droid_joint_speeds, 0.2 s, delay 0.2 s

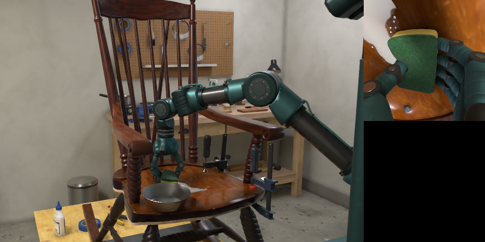R joints -39 44 66 0 70 -22, 561 436 951, 0 0 -100, 48 88 0, 40, tips 0 -35 145, 35 21 147, 12 23 147, -12 23 148, -35 23 147. Camera -694 955 1392, 89 -41 -17, -42 -91 0

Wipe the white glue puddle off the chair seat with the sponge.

[0.08, -0.35, 0.69, 0.00, -0.33, -0.08, 0.80, 0.000, 0.000, 0.000, 0.000, 0.000, 0.000, 0.000, 0.000, 0.000, 0.000, 0.000, 0.000, 0.000, 0.000, 0.000]
